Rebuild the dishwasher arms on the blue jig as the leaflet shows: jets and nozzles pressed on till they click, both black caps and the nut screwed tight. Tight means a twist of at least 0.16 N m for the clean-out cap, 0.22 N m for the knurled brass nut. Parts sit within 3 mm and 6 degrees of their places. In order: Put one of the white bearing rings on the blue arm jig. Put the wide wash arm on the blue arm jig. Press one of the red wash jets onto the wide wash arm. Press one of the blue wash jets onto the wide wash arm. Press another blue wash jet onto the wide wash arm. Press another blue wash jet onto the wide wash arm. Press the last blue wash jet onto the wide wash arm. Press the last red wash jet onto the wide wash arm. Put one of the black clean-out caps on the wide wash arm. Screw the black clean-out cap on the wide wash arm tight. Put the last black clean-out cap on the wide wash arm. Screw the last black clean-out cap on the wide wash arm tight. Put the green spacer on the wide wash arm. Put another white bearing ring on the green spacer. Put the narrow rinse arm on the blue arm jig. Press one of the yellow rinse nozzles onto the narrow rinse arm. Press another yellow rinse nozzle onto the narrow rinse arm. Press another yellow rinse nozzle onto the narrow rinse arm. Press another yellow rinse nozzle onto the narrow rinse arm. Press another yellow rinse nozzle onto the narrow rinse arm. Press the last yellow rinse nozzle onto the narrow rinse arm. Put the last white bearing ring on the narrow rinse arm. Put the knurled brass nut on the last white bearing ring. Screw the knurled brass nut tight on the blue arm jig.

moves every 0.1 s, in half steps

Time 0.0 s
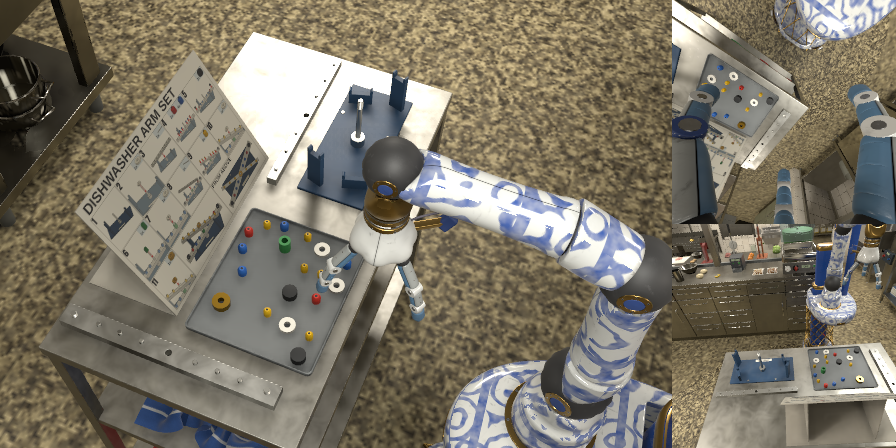C555 R524746398500600500469500405142t500418647i571541647m429541647e598703374

hold
B502497500
B507490498
B515481497
B522471495
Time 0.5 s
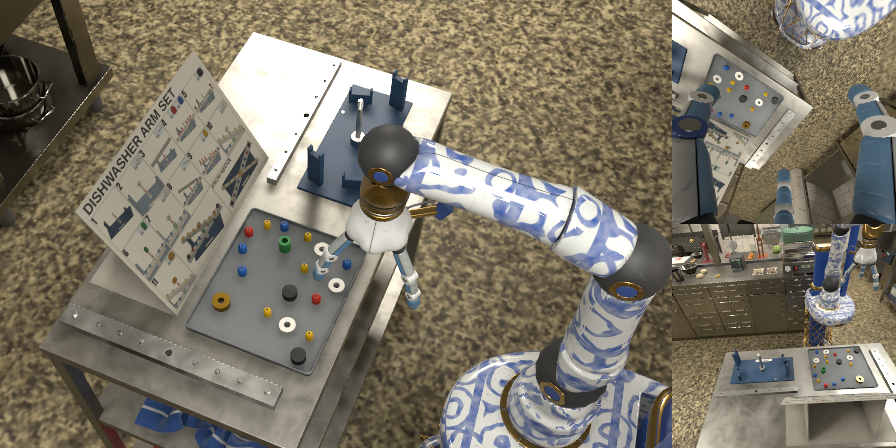C555 R522746405500600501468500405142t500418647i571541647m429541647e597703379

B528463494
B533456493
B537450492
B539447491
B539447491
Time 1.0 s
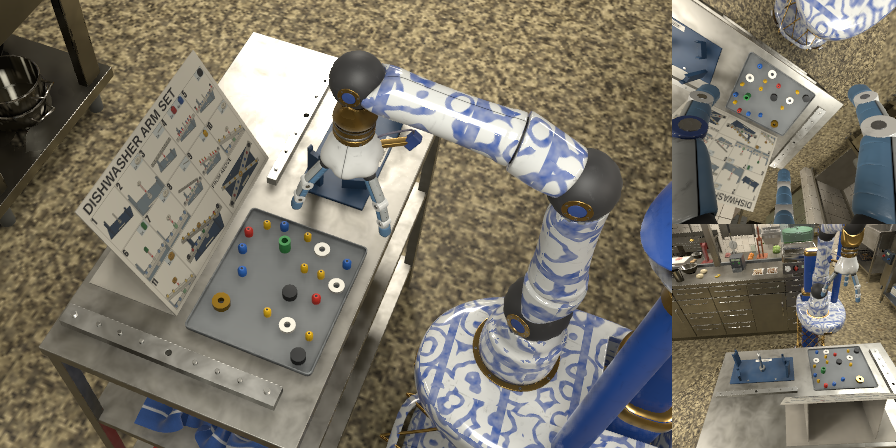C555 R513746438500600500465500406142t500418647i571541647m429541647e588703407

B539448491
B536451492
B533455493
B528462494
B522470495
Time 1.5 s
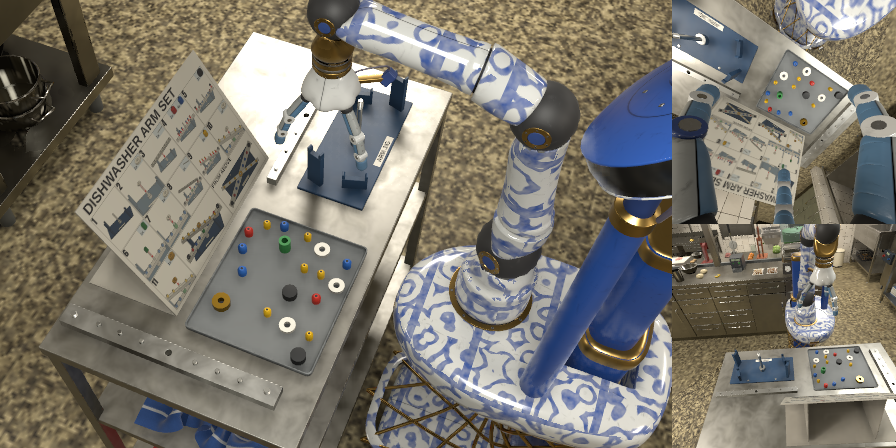C555 R506746468500600500463500407142t500418647i571541647m429541647e579703437

B516479496
B508490498
hold
hold
hold
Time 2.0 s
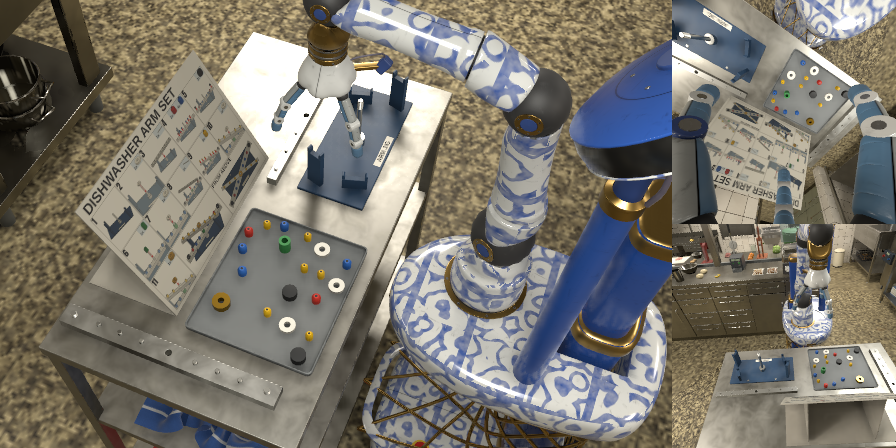C555 R505746473500600500462500407142t500418647i571541647m429541647e578703444

hold
hold
R500494500t500501500i499500500m501500500
R500490500t500507500i494497500m506497500
Rt500512500i490494500m510494500
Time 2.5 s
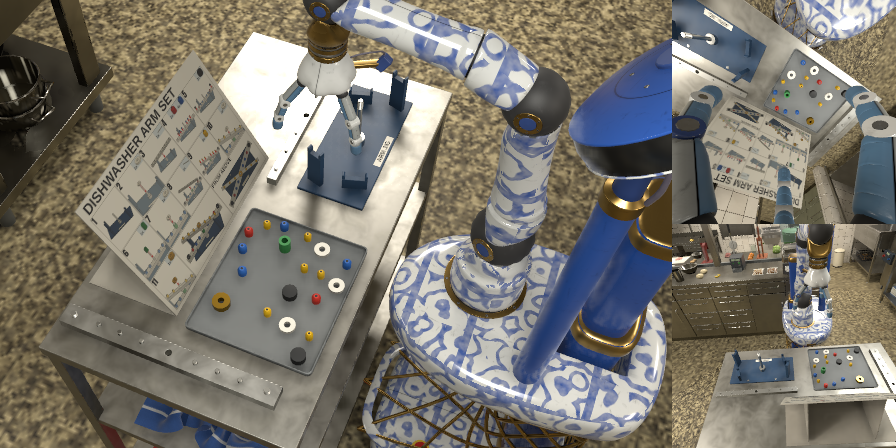C555 R505745473500600500462500407138t500423647i567539647m434539647e577703444

R501502498t500511500i491494500m509494500
R501514498t500509499i491495499m509495499
R499522497t500506500i491495500m509495500
R499530497500502500500t500505500i490495500m510495500
R499538497500504500500t500505500i490494500m510494500
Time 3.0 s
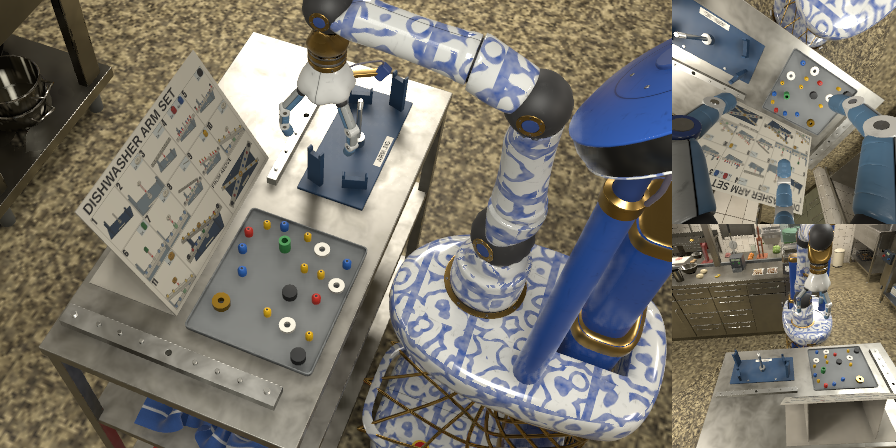C555 R504749473500600500462500408109t500435647i553531647m447531647e578703443

R499546497500506500500t500507500i490494500m510494500
R499550497500508500500t500508500i490494500m510494500
R500552496500508500500t500508500i490494500m510494500
R500552496500508500500t500508500i490494500m510494500
R500552496500510500500t500508500i490494500m510494500
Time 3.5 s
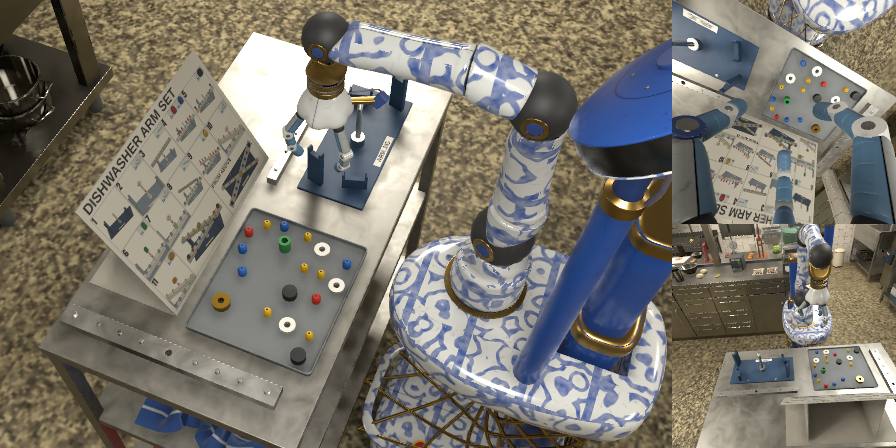C555 R504764472501600500455500411075t500448647i536521647m464521647e579703442

R501552498499510502500t500508500i489494500m511494500
R501550498499510502500t500511500i490494500m510494500
R501550498502510501500t500512500i495497500m505497500
R499552497502510501500t500512500i496498500m504498500
R500552496500510500500t500509500i499499500m501499500
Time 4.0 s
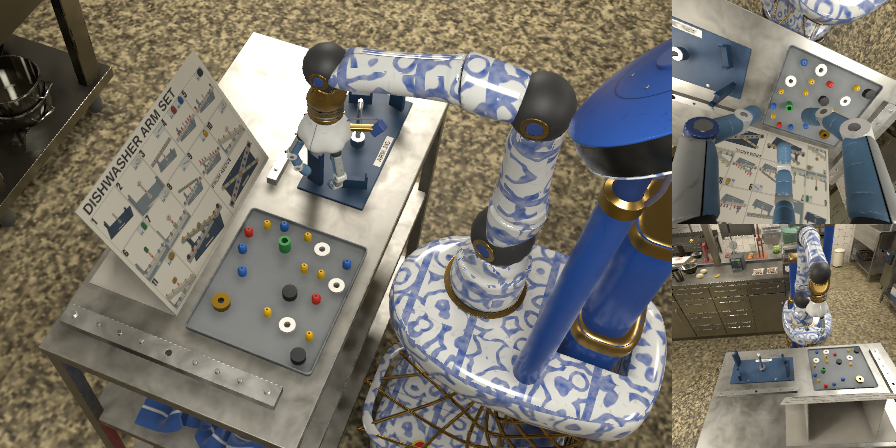C555 R504778471500600500447500415047t500465647i526515647m474515647e579703442

R500550496500508500500t500505498i491495497m509495497
R500550496500508500500t500502500i499500500m501500500
R500552496500510500500t500502499i498499499m502499499
R499552497500510500500t500508498i493496497m507496497
R499550497500510500500t500502501i502501501m498501501
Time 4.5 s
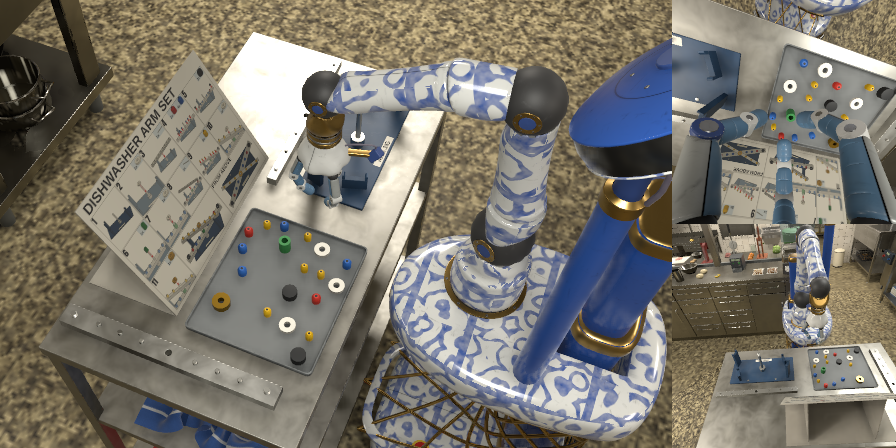C555 R504791470501600500441500420036t500471645i521512645m479512645e577703444

R499550497500510500500t500501500i498499500m502499500
R500552496502510501500t500498501i506503502m494503502
R500552496501510503500
R500550496499510502500t500499501
R499550497500508500500
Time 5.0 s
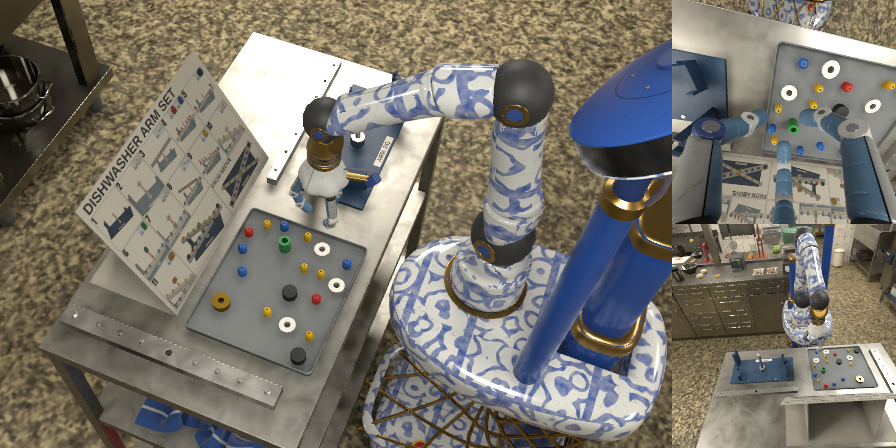C555 R504806469500600500433500426041t500471646i524514646m476514646e572704448

R499552497500508500500
R500552496500508500500
R502550497500508500500
R501546498500508500500
R499540497502506501500
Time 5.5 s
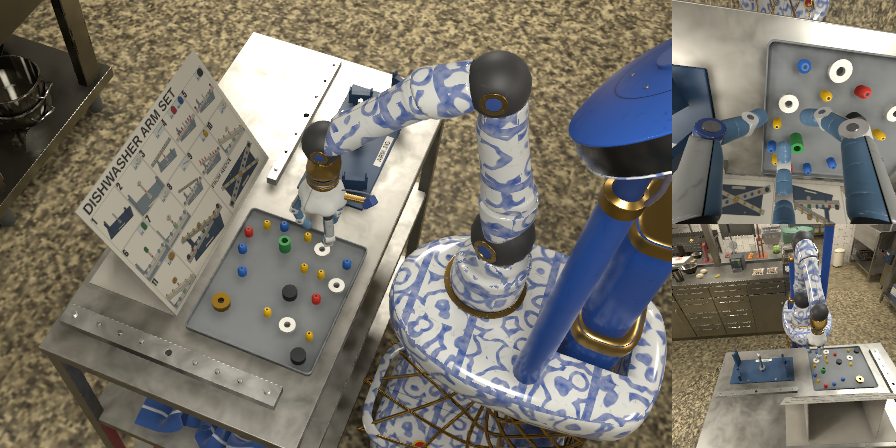C555 R504819468501600500428500431041t500471647i525514647m475514647e566706454

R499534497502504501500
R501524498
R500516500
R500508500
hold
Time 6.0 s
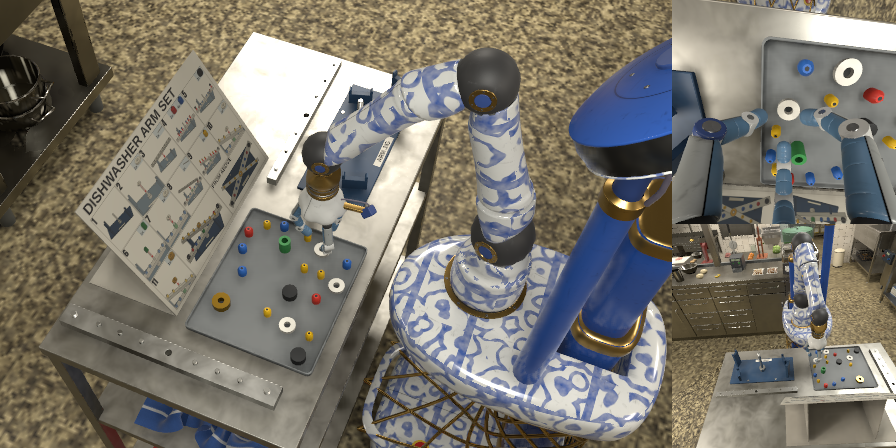C555 R504824468500600500427500432041t500471647i525514647m475514647e562707457

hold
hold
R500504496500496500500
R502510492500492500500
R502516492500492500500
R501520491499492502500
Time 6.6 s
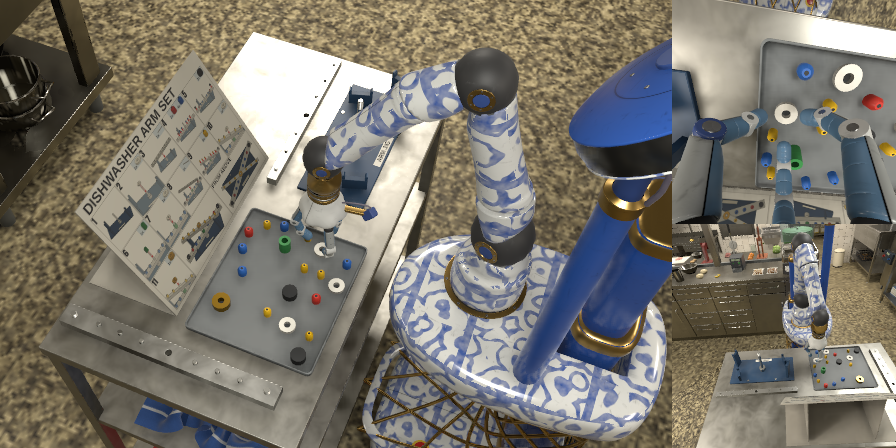C555 R504826467500600500429501429041t500471647i525514647m475514647e561707457

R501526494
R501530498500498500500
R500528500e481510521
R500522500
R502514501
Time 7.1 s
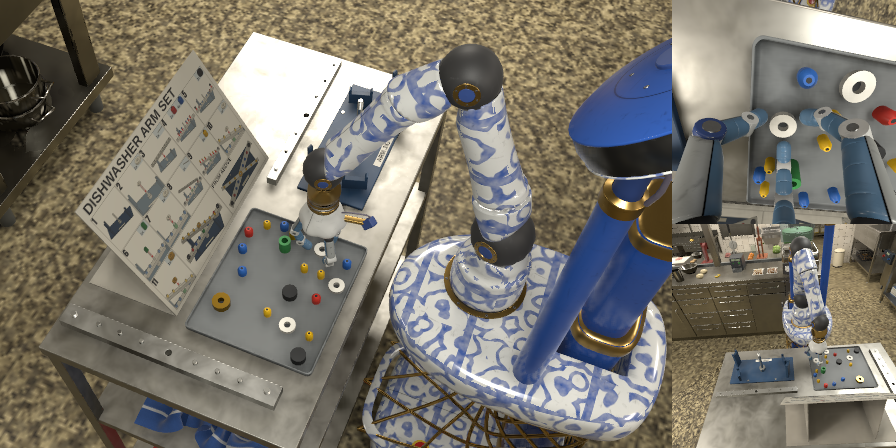C555 R504833466500600500432500427041t500471647i525514647m475514647e557709461

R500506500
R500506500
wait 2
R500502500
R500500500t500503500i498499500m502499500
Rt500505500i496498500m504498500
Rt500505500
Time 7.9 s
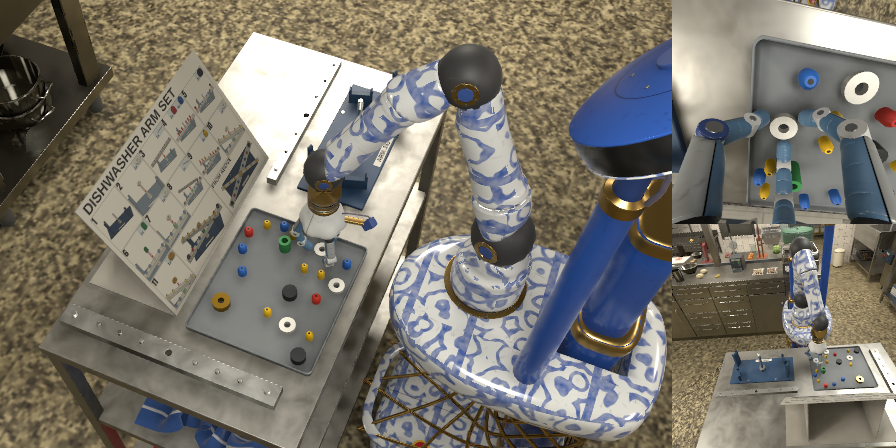C555 R504834466500600500432500427036t500475647i523513646m478513646e557709461

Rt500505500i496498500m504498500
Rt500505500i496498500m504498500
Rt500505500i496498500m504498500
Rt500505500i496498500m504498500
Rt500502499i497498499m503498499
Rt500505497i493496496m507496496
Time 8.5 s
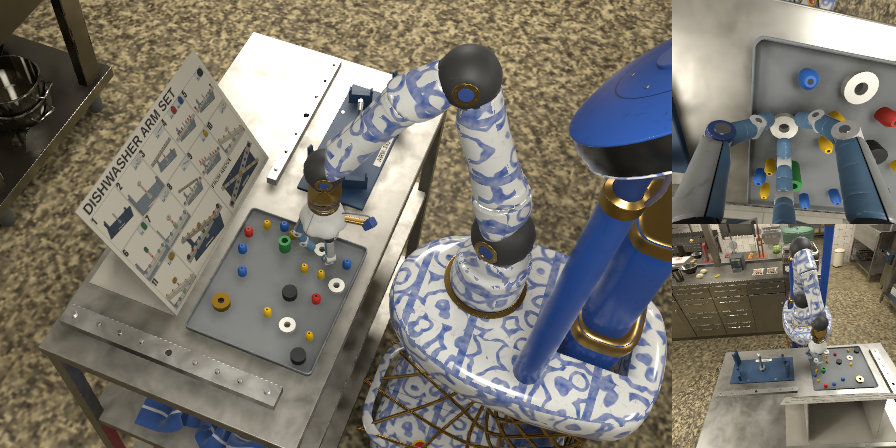C555 R504834466500600500432500427027t500479647i519511647m481511647e557709461

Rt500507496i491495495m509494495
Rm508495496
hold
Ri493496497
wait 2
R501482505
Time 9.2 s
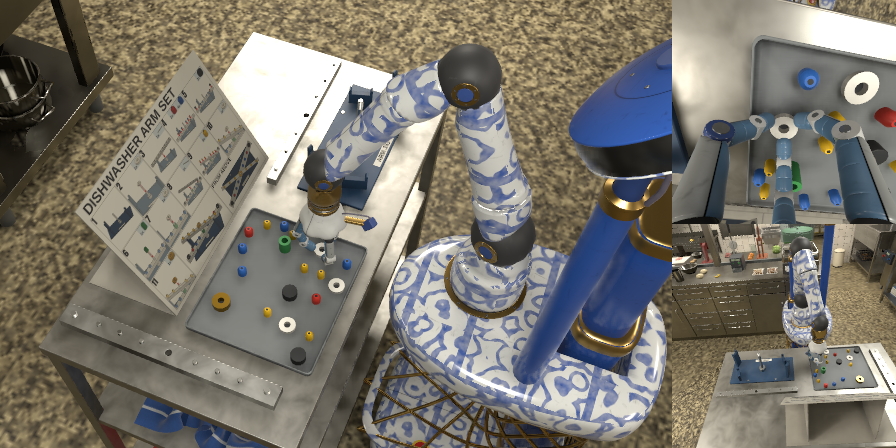C555 R504834466500600500432500427026t500480646i518510646m481511646e556709461

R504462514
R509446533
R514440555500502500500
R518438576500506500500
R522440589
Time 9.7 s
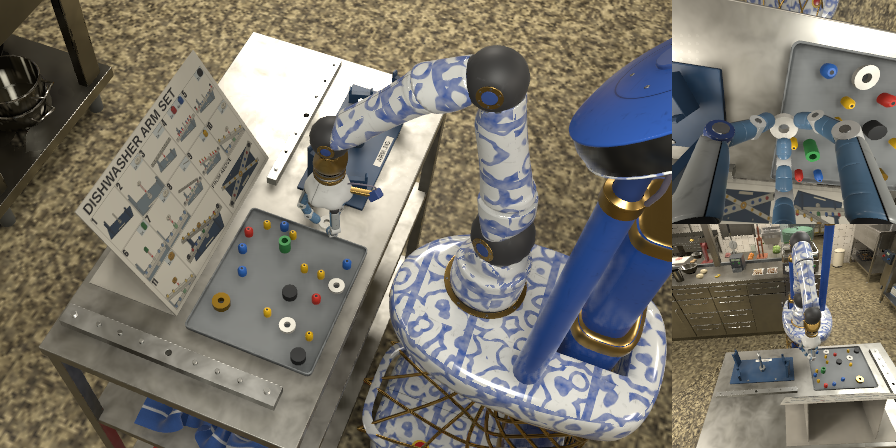C555 R507820477499600500430500428026t500480646i518510646m481511646e566706457

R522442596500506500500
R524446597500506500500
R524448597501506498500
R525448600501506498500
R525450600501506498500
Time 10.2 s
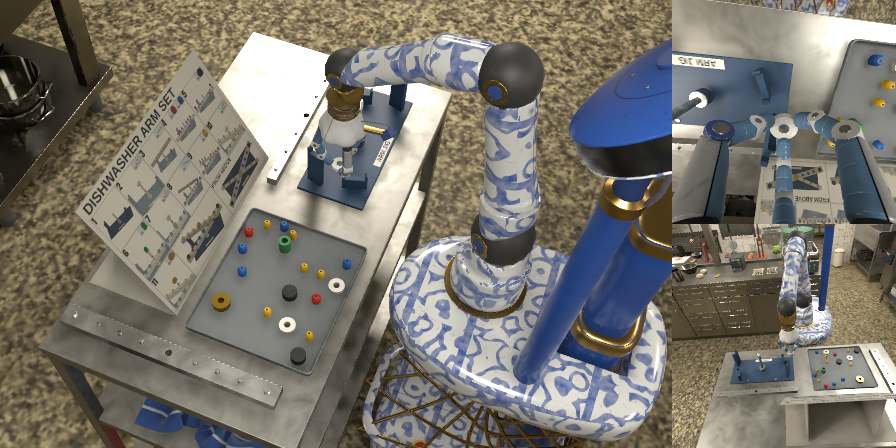C555 R513806502499600500427499432026t500480646i518510646m481511646e571705459

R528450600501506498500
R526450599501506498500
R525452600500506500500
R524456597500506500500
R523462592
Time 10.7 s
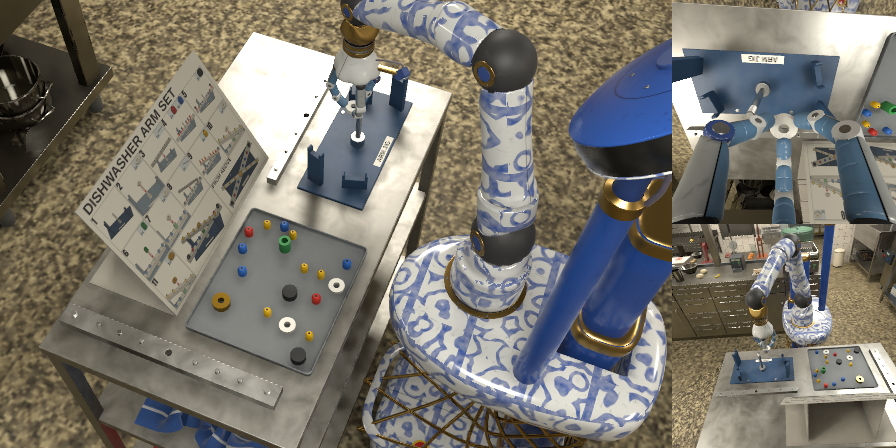C555 R521792529500600499423499436026t500480646i518510646m481511646e570708469

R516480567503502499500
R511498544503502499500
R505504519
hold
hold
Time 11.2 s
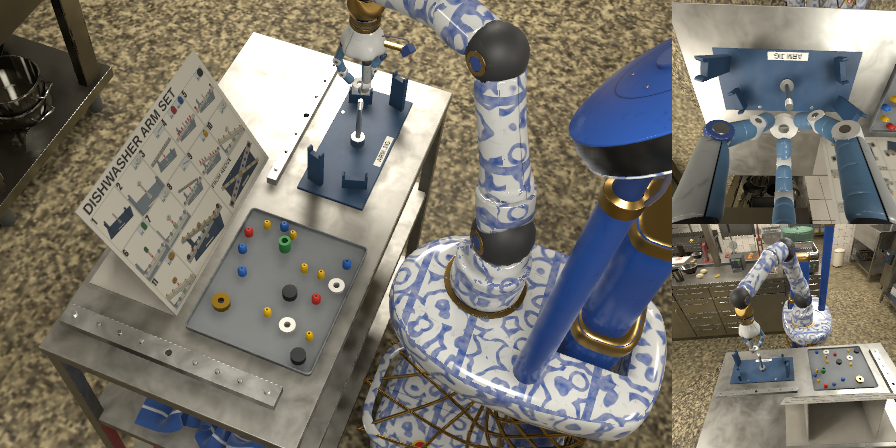C555 R523790539500600500422500437026t500480646i518510646m481511646e569710474

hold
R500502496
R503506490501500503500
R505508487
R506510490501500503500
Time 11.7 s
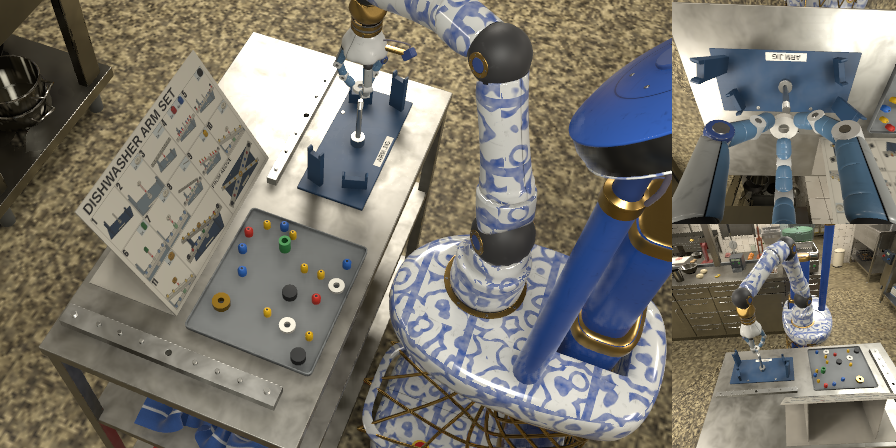C555 R524791537499600500422499437026t500480646i518510646m481511646e570709473

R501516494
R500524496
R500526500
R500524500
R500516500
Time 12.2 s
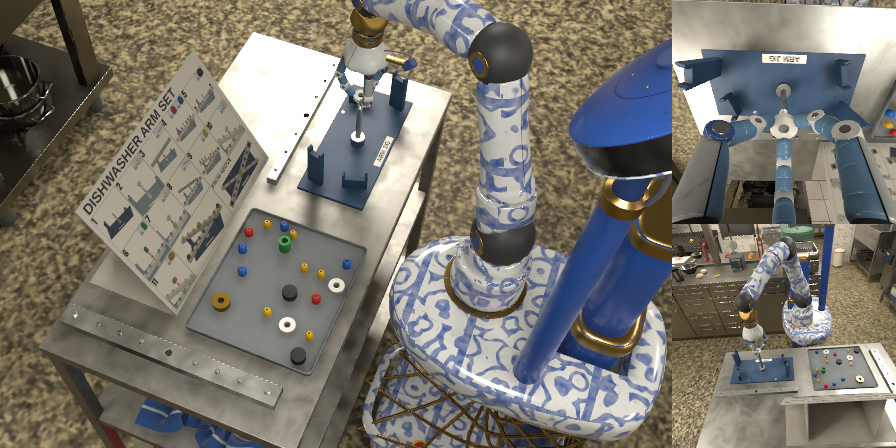C555 R524797537498600500422499437026t500480646i518510646m481511646e570710473

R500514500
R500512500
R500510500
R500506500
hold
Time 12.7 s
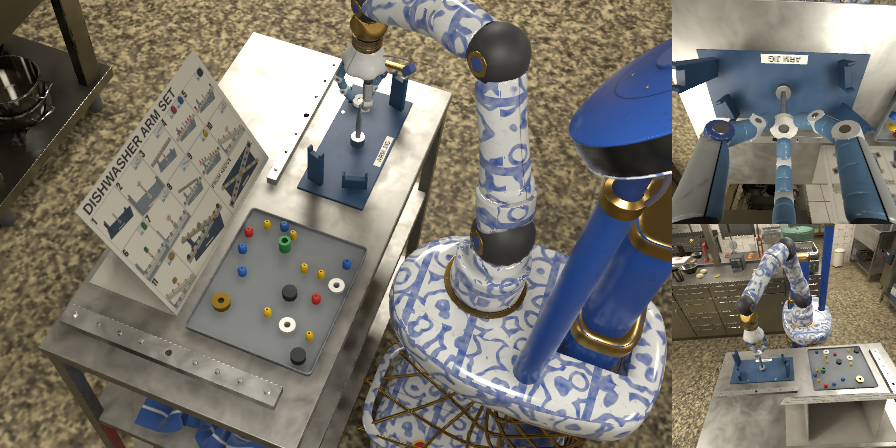C555 R524800537498600501422499437026t500480646i518510646m481511646e569710474

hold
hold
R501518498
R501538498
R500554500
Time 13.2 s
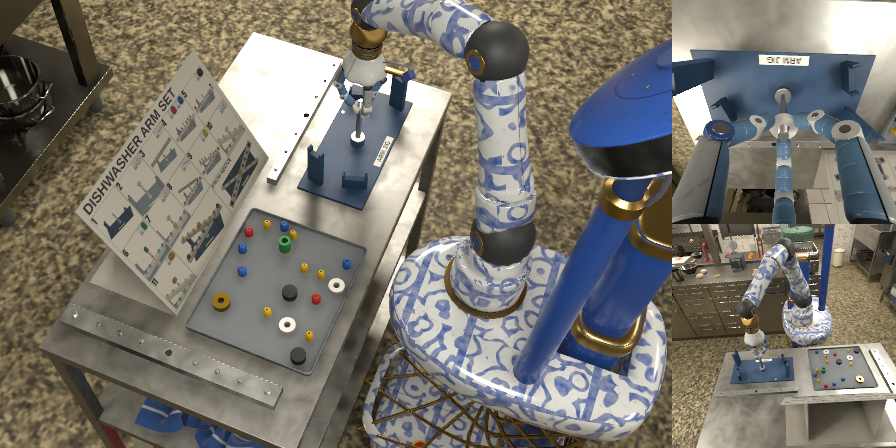C555 R524805537498600500422499437026t500480646i518510646m481511646e569710475

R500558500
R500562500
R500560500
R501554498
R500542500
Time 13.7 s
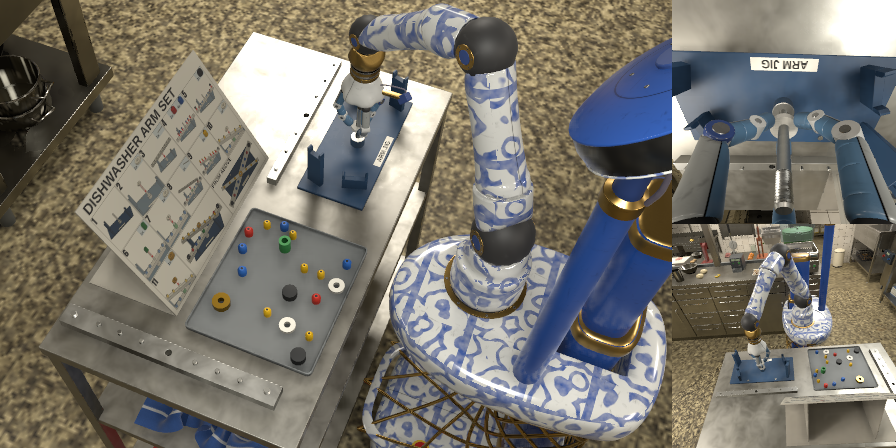C555 R524821537498600500422499437026t500480646i518510646m481511646e566714481

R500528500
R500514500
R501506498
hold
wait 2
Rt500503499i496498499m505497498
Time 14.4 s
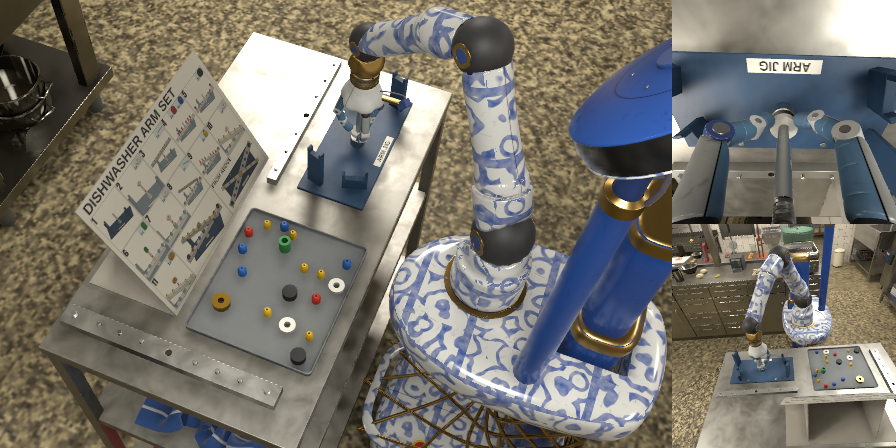C555 R524824537498600501422499437026t500480646i518510646m481511646e565715483

R500498500t500501500i499500500m501500500
Rt500499500i501500500m499500500
Rt500498500i501501500m499501500
Rt500498500i502501500m498501500
Rt500497500i502501500m498501500
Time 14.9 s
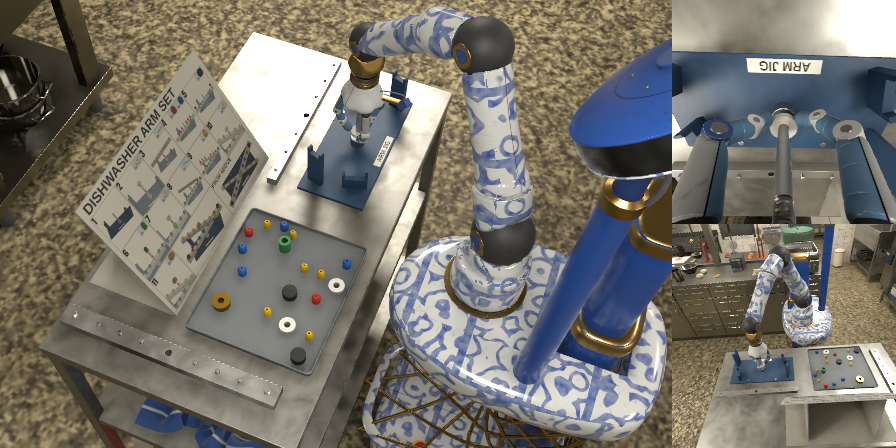C555 R524824537498600501422499437030t500477646i520512646m479512646e565715483

Rt500494500i505502500m496502500
Ri504502500m496502500
hold
Ri502501500
Ri501501500
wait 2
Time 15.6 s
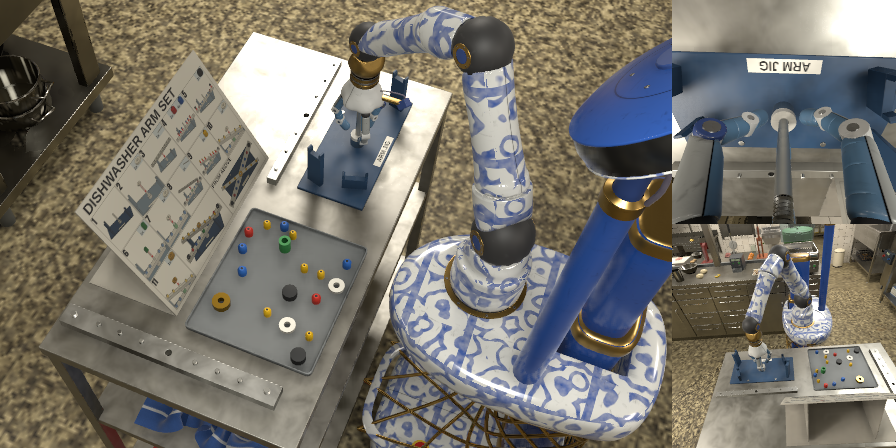C555 R524824537498600501422499437041t500472646i525514646m475514647e565715483

hold
R500486500t500494500i505503500m495503500
R500464500500502500500t500489500i510506500m490506500
R499444497499508502500t500486500i513507500m488507500
R495434493499516502500t500490500i509505500
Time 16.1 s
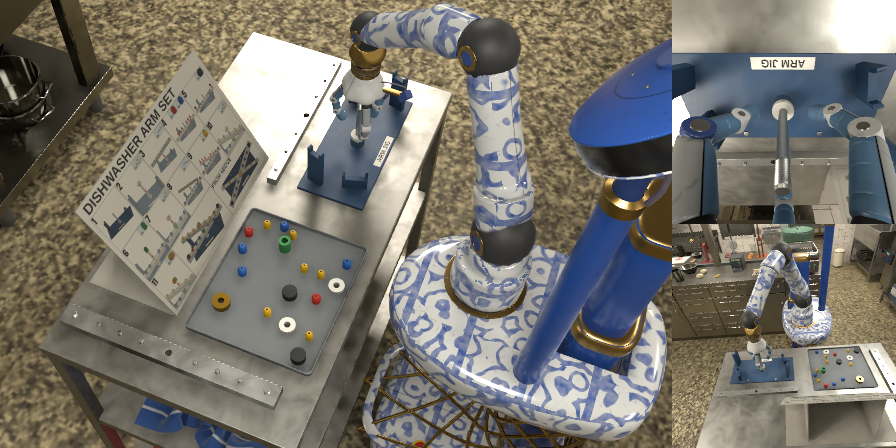C555 R524815536497600500420498440065t500459647i535520647m465520647e567713480

R491434483498522499500m495503500
R486440476498524499500
R482448467498526499500
R478458459498526499500
R474468450498526499500
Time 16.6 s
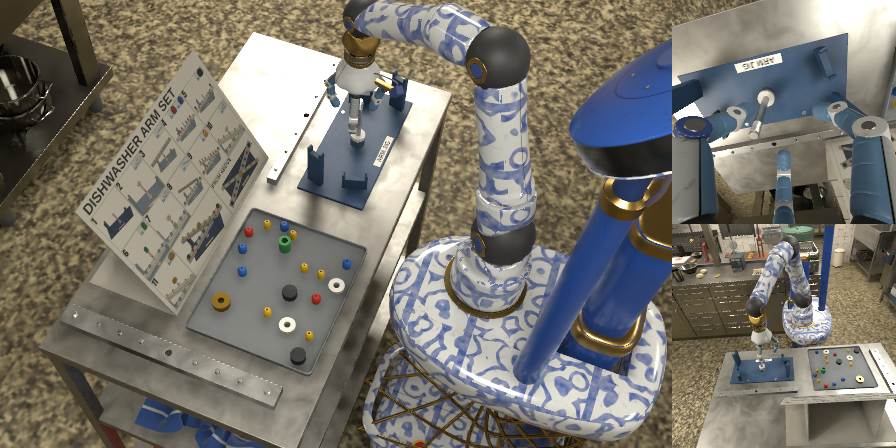C555 R520801528498600501408498460072t500456647i538522647m462522647e568709470

R468476440498530499500
R466484431498532499500
R463492429498534499500
R461500428497536501500
R461506428499538502500
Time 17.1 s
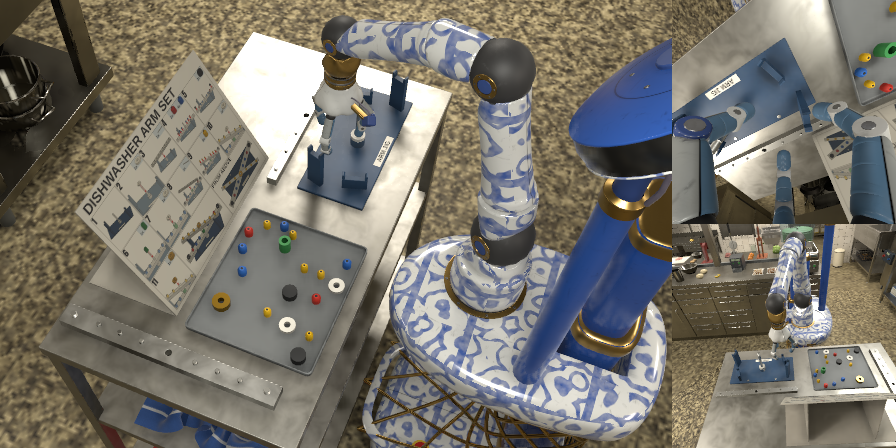C555 R510799510498600500400498490072t500456647i538522647m462522647e568706461

R464508428500538500500
R465508429498538499500
R463508432497538501500
R462510434497538501500
R464510435498538499500
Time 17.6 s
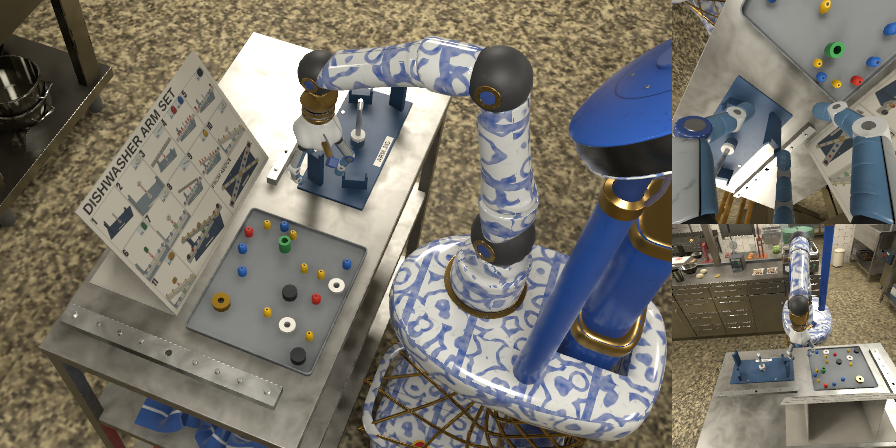C555 R500801491499600500403499526072t500456647i538522647m462522647e567706457

R464510435500536500500
R463510437499536502500
R461508436499538502500
R460508437497538501500
R459508439498538499500e475508506
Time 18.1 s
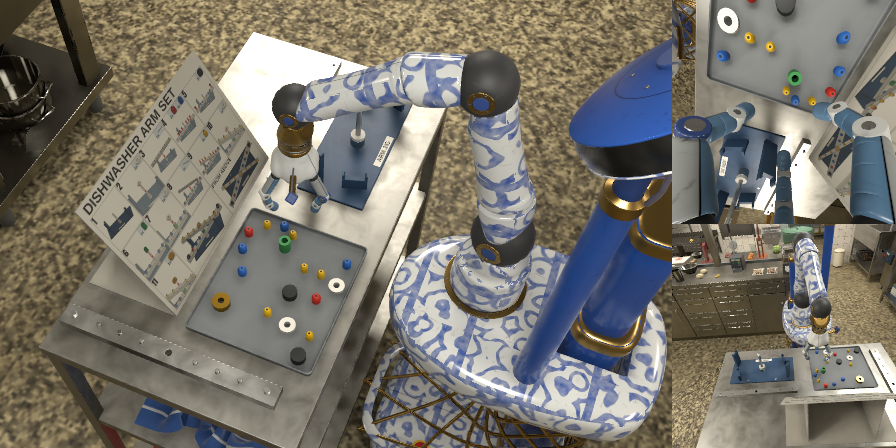C555 R490804474499600500418499557072t500456647i538522647m462522647e562707455

R459510439498538499500
R456510440499538502500
R455510439499538502500
R455508441499538502500
R455510441500538500500
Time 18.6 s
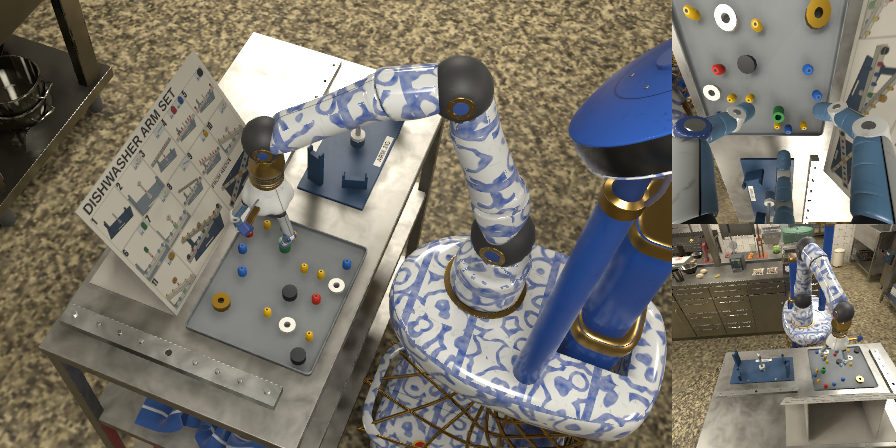C555 R478806459499600500442499582072t500456647i538522647m462522647e553710455

R454510440500538500500
R451510441499538502500
R450508443499538502500
R448510442499538502500
R447510441499538502500
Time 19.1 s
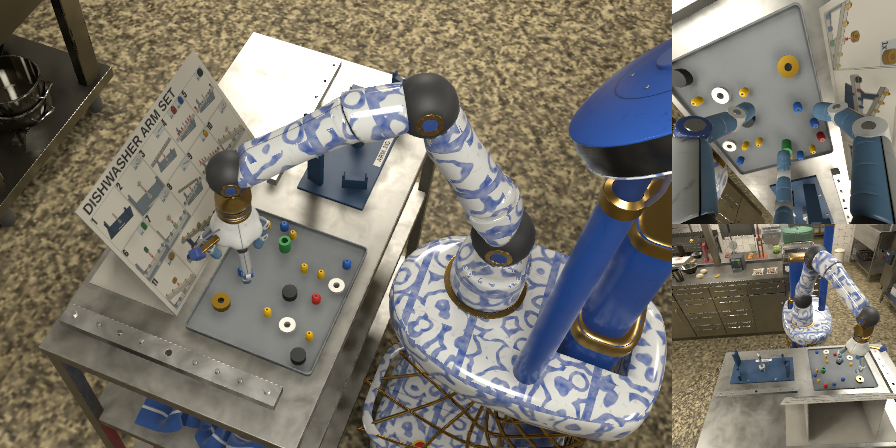C555 R464809443500600500474500597072t500456647i538522647m462522647e541715452

R445510440500538500500
R446510438500538500500
R442514436499538502500
R441514435499536502500
R439516434499536502500
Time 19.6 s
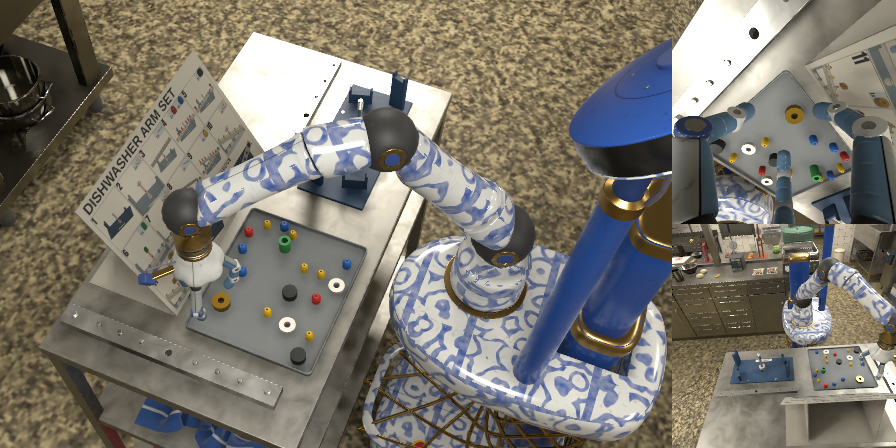C555 R449812427501600500508500600072t500456647i538522647m462522647e526725444

R438522431499536502500
R441528435501536503500
R447534444501530503500
R461536459499524502500
R478536478499516502500
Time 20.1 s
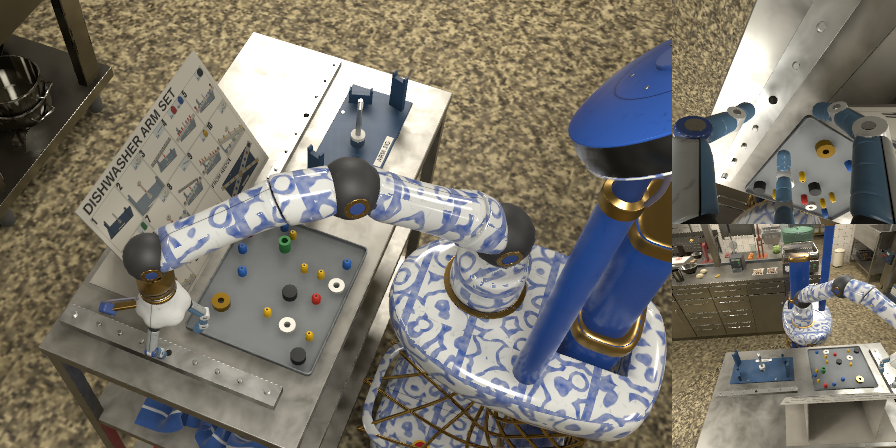C555 R437820413501600500534500594072t500456647i538522647m462522647e513741433

R491528492499508502500
hold
hold
R500498500
R500500500
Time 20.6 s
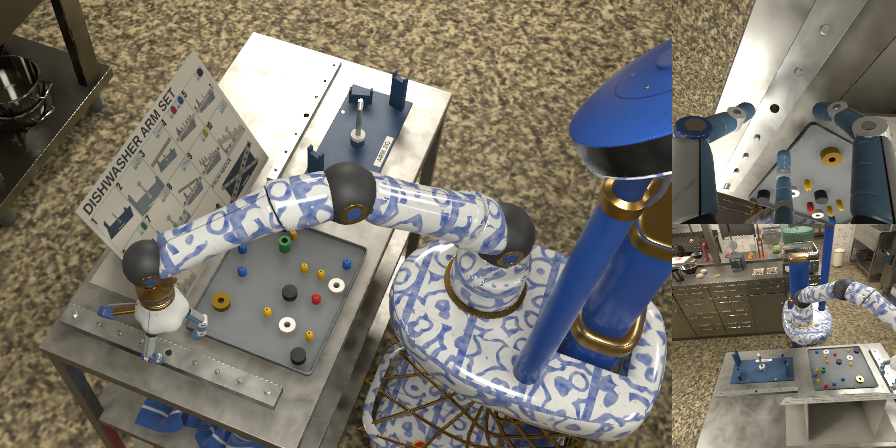C555 R435823412500600500537500593072t500456647i538522647m462522647e512743432

R499506497
R498518496
R496526495
R498532496500502500500
R499532497e491514504
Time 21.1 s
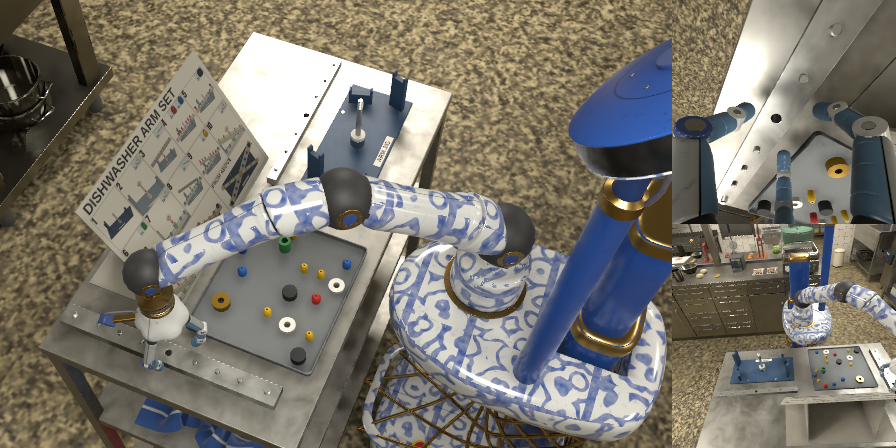C555 R435829411500600500538500593072t500456647i538522647m462522647e511746431

R500528500
R499520502t500505500i496498500m505498500
R500512500
R500506500t500505500i496498500m504497500
Rt500505500i496498500m504497500
